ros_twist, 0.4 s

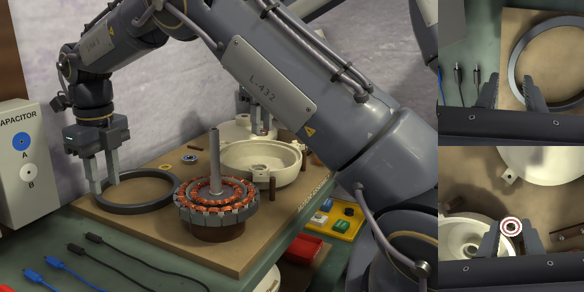R 485 -226 96, 1 0 -100, -25 -97 0, 31. L 614 155 79, 0 0 -100, 0 -100 0, 34. Base. Camera 60 577 405, 53 -77 -37, -83 -56 -3

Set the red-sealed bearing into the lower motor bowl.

right_twist: {linear: {x: -0.048, y: 0.180, z: -0.014}, angular: {x: 0.00, y: 0.00, z: 0.00}}
right_gripper: {position: 0.000}
left_twist: {linear: {x: 0.000, y: 0.001, z: 0.000}, angular: {x: 0.00, y: 0.00, z: 0.00}}
left_gripper: {position: 0.034}
cmd_vel: {linear: {x: 0.000, y: 0.000}, angular: {z: 0.000}}
